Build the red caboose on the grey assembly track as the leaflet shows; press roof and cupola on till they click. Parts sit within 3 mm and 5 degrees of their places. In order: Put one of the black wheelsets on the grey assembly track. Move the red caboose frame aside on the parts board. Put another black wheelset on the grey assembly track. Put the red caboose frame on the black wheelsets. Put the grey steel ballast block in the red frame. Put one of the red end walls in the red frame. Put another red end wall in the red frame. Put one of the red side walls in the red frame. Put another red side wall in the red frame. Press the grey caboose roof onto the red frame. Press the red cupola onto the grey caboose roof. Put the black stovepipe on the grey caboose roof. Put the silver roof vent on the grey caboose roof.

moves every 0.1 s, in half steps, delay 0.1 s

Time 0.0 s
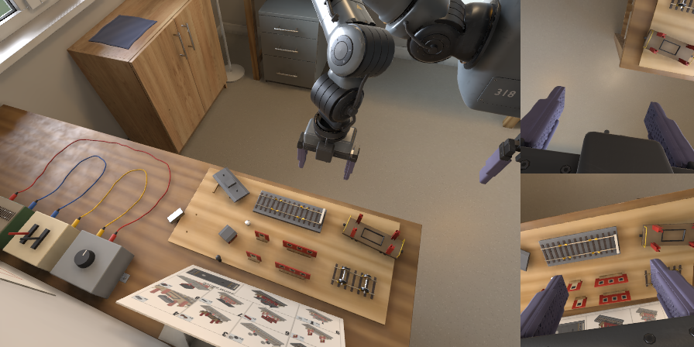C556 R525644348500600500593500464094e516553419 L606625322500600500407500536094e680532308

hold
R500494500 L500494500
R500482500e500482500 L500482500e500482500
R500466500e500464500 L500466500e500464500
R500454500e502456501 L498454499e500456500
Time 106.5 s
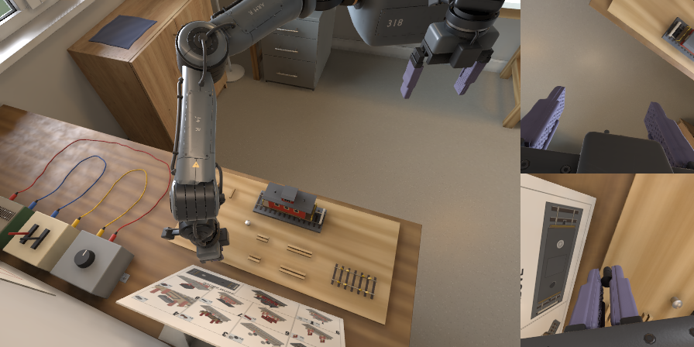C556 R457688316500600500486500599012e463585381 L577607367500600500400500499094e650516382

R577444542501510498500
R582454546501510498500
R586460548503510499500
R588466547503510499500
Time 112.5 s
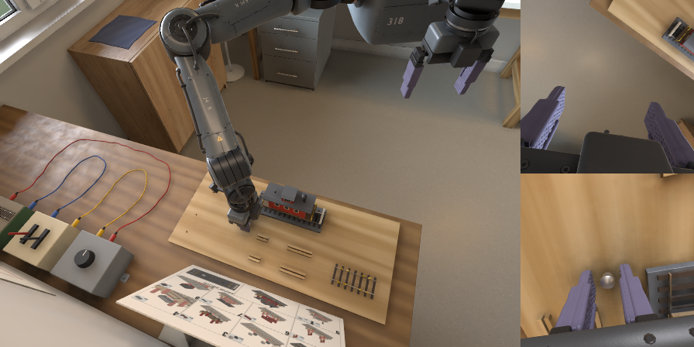C556 R474702341500600500536500593029e454587396 L577607367500600500400500499094e650515382

hold
hold
hold
hold
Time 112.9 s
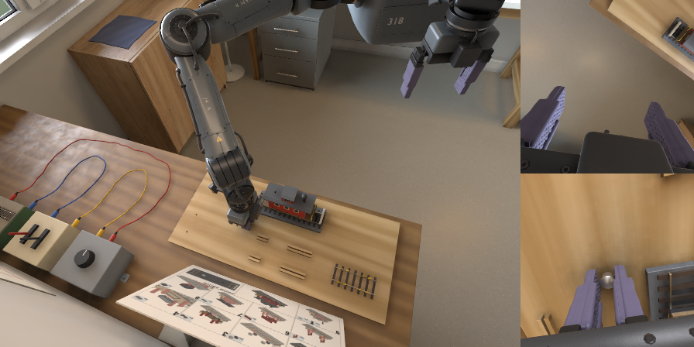C556 R474702341500600500536500593015e454587396 L577607367500600500400500499094e650515382

hold
hold
R500474500
R502446501e489472517
R504428502
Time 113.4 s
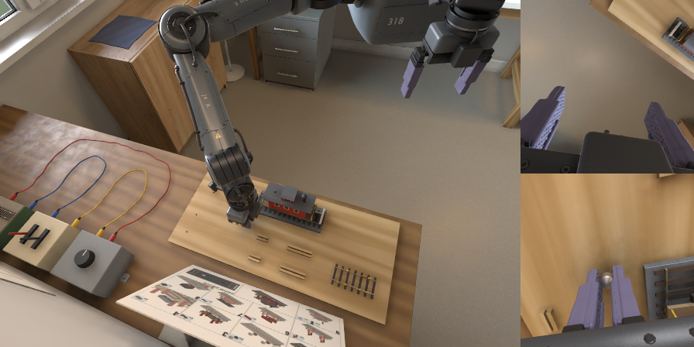C556 R474698341500600500536500593014e453586397 L577607367500600500400500499094e650515382

R513418506
R531416519
R549418532
R566434543
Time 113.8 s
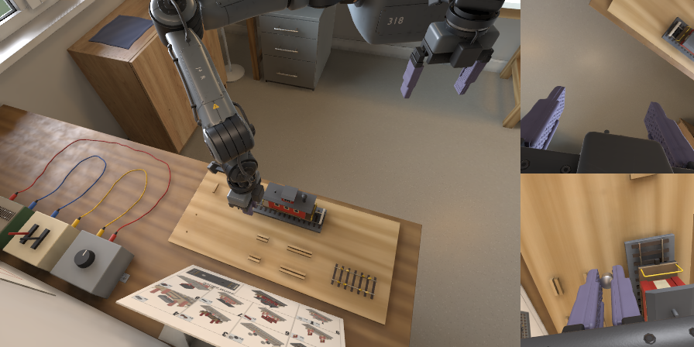C556 R479680344500600499537500593014e450580403 L577607367500600500400500499094e650515382

R576456546
R567488541
R548512530
R525514517
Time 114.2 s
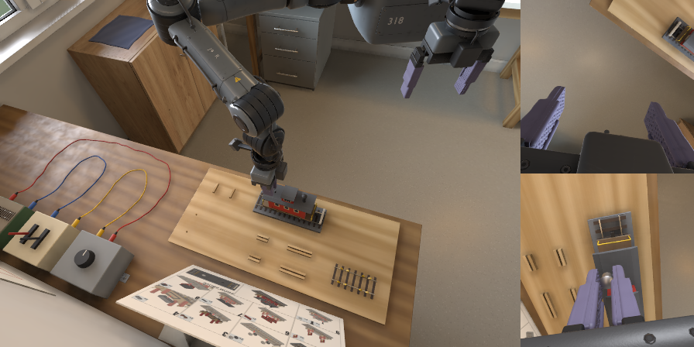C556 R493673353500600500536500593014e449579406 L577607367500600500400500499094e650515382

hold
hold
hold
hold
R500508500
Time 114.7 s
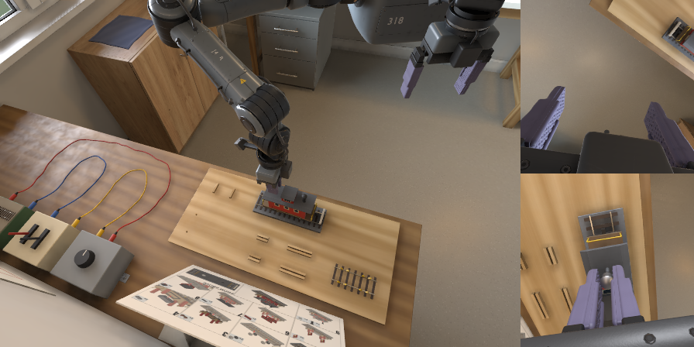C556 R495674354500600500536500593014e449579405 L577607367500600500400500499094e650515382

R500514500
R500516500
R500516500
R500514500
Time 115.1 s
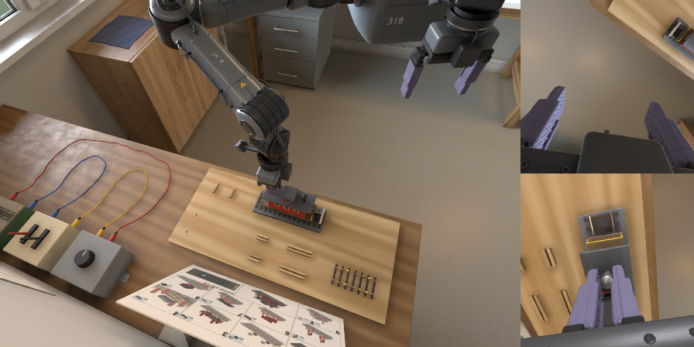C556 R495676354500600500537500593014e450580404 L577607367500600500400500499094e650515382

R500512500
hold
R500502500
hold
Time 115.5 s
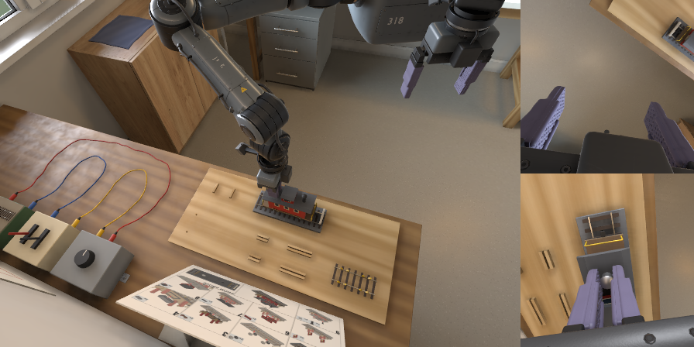C556 R495678354500600500536500593014e450581404 L577607367500600500400500499094e650515382

hold
hold
R500502500500500500510
hold
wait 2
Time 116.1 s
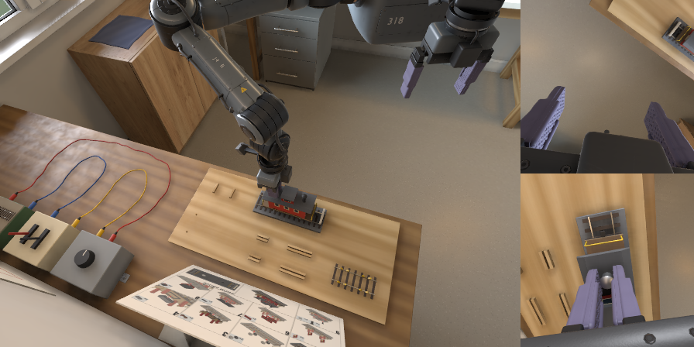C556 R495679354501600500536500593022e450581404 L577607367500600500400500499094e650515382

hold
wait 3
R500476500e497488505 Le500502500
R501452503500500500535e494480513
R505432509
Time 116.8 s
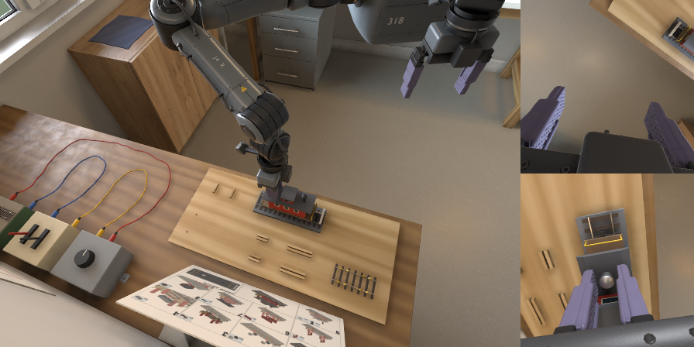C556 R495677354500600500536500593024e450580404 L577607367500600500400500499094e650515382

R508426520
R512436530
R514450540
R516456541e493484523
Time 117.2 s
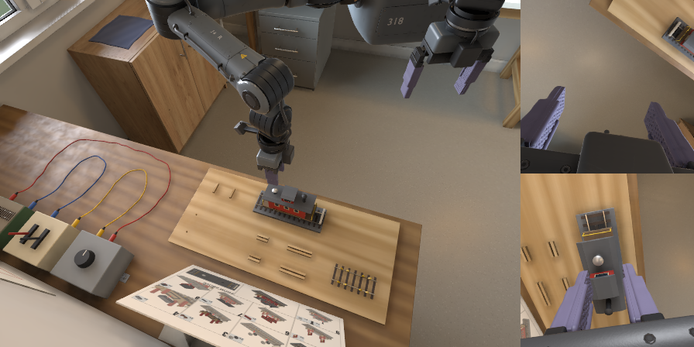C556 R497662358501600500537500593043e448577409 L577607367500600500400500499094e650515382

R513460537e497468521
R512466530e497468516
R507478521e499478511
R503488512e498484508
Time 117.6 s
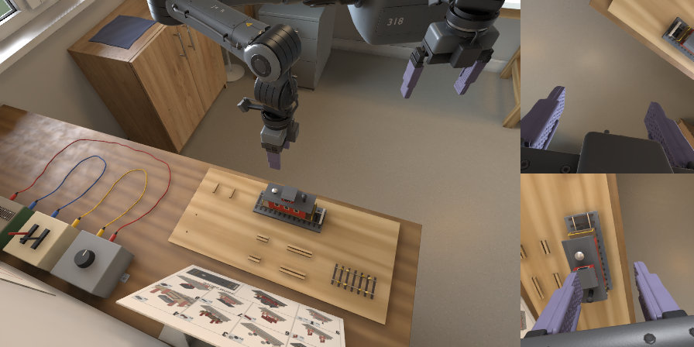C556 R500653367501600499536500593059e447572414 L577607367500600500400500499094e650515382

R502496505e498494504
hold
hold
hold
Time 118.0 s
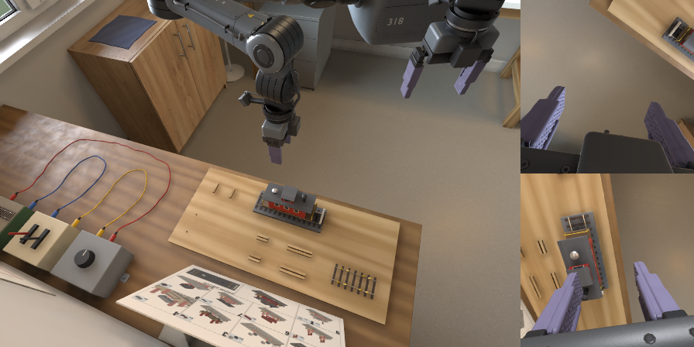C556 R501651368501600500536500593059e447570415 L577607367500600500400500499094e650515382

hold
hold
hold
hold
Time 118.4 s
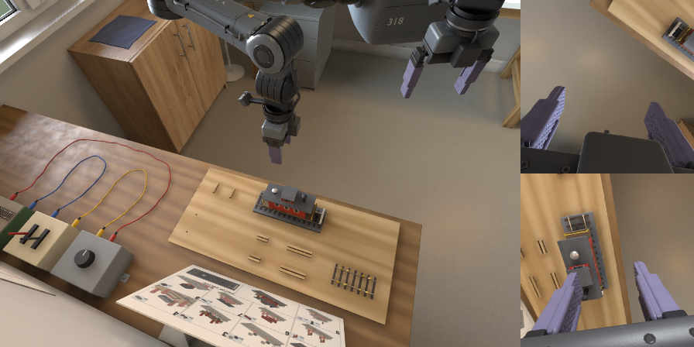C556 R501651368501600500536500593059e447570415 L577607367500600500400500499094e650515382

hold
hold
hold
hold
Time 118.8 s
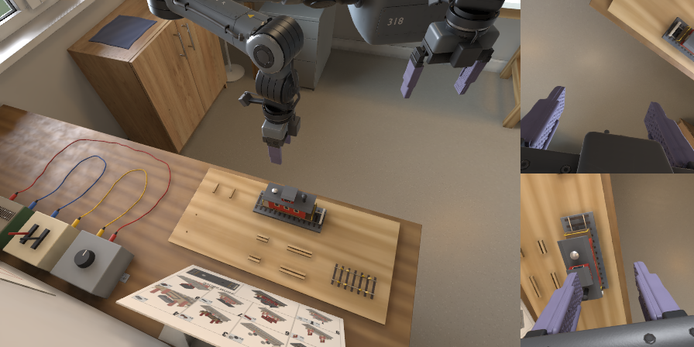C556 R501651368501600500536500593059e447570415 L577607367500600500400500499094e650515382

done
